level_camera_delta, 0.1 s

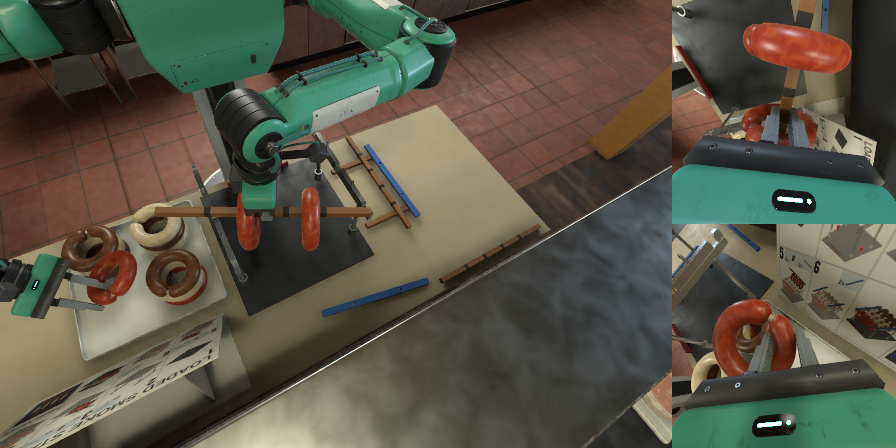R -433 694 187, 74 67 -2, -21 20 -96, 32. L -89 524 308, -2 100 0, 5 0 -100, 13. Base. Camera 864, 6 88 48, 100 -7 0

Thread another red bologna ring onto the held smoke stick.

R533453517501498467468 L500498500500500500487 B500500500
